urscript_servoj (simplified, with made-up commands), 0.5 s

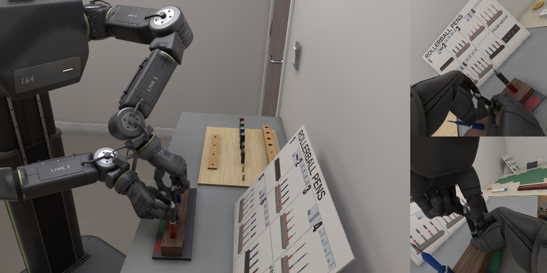R joints 32 21 -72 96 -26 -63 149, 543 13 73, 57 62 -53, 73 -68 0, 8, tips 12 29 104, 19 49 105, 6 49 105, -8 36 47, -18 35 43. L joints 96 4 -126 90 56 -75 125, 546 16 118, 6 6 -100, -91 -42 -8, 3, tips 16 -27 90, 16 -47 91, 6 -38 58, -9 -35 52, -18 -34 47. Torso joints 801. Base. Camera 977 -480 616, -51 73 -46, 81 58 2
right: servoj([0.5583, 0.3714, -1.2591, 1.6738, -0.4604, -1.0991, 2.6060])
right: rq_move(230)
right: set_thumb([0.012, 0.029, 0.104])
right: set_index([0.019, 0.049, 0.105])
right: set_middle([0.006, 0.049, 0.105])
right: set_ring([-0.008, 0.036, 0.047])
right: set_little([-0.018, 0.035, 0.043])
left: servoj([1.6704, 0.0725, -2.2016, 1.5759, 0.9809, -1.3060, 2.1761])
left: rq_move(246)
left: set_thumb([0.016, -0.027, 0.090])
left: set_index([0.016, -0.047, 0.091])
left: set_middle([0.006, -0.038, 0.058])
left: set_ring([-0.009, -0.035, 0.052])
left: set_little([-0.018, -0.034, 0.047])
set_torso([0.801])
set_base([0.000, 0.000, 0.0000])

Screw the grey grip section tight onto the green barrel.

right: servoj([0.5573, 0.3735, -1.2596, 1.6755, -0.4601, -1.0986, 2.6063])
right: rq_move(255)
right: set_thumb([0.013, 0.046, 0.098])
right: set_index([0.019, 0.041, 0.102])
right: set_middle([0.005, 0.039, 0.101])
left: servoj([1.6702, 0.0718, -2.2012, 1.5738, 0.9818, -1.3058, 2.1744])
left: rq_move(255)
left: set_thumb([0.014, -0.041, 0.084])
left: set_index([0.017, -0.035, 0.085])
left: set_middle([0.006, -0.038, 0.057])
left: set_little([-0.017, -0.034, 0.047])
set_base([0.000, 0.000, -0.0004])
